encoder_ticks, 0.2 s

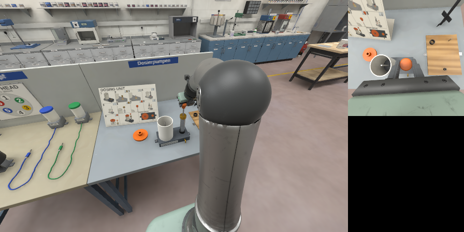R joints -8 10 -27 110 28 33 140, 571 -109 1134, 52 3 -85, 6 -100 0, 32. Torso joints 551. Base. Head -17 41. Camera 13 125 1570, 72 -22 -66, -30 -96 0
1954,2164,1746,3304,2364,2426,3643,32,551,0,0,2048,1852,2517

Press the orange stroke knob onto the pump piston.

1958,2168,1750,3311,2374,2416,3633,22,551,0,0,2048,1852,2517
